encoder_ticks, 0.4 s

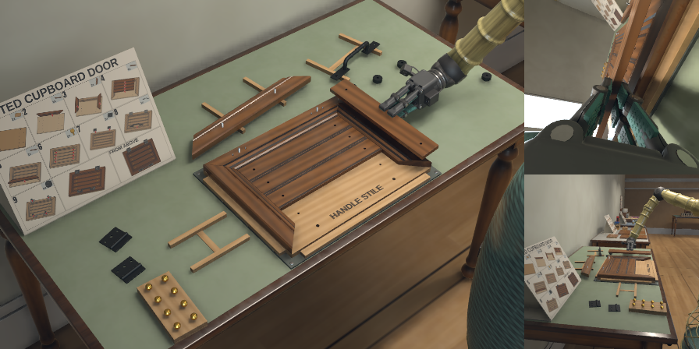R joints 126 53 -5 98 46 -74 116, 636 -418 74, 23 96 -14, -3 -13 -99, 12. Torso joints 608. Base. Camera -38 1002 1361, 43 -56 -70, -79 -62 1
3483,2648,1988,3164,2567,1211,3373,12,608,0,0,2048

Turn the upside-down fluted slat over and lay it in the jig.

3549,2661,1971,3186,2543,1228,3310,0,608,0,0,2048
